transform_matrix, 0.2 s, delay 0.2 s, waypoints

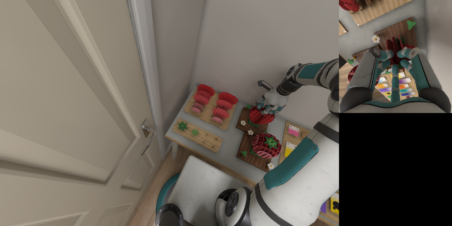R 608 -34 166, -1 0 -100, 26 -97 0, 28, tips 0 -21 146, 20 -7 147, 12 17 147, -13 18 146, -20 -6 147. Base. Camera 1 219 831, 44 24 -87, 48 -88 0
matrix: 0.966 0.259 -0.005 0.608 0.259 -0.966 0.001 -0.034 -0.005 -0.002 -1.000 0.166; gripper: 0.028; thumb: 0.000 -0.021 0.146; index: 0.020 -0.007 0.147; middle: 0.012 0.017 0.147; ring: -0.013 0.018 0.146; little: -0.020 -0.006 0.147
base: 0.000 0.000 0.000

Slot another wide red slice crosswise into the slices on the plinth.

matrix: 0.966 0.258 -0.004 0.617 0.258 -0.966 0.003 0.017 -0.003 -0.004 -1.000 0.193; gripper: 0.018; thumb: 0.000 -0.021 0.147; index: 0.020 -0.006 0.147; middle: 0.012 0.017 0.146; ring: -0.012 0.016 0.147
